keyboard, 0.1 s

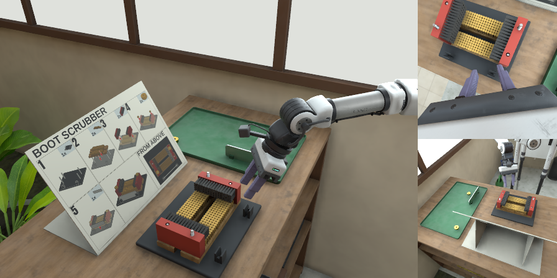R 86 609 698, -47 88 -4, -10 -1 100, 43. Base. Camera 729, -1 55 83, 100 2 0

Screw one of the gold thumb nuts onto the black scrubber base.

> d14 f3 w9 q3 l2
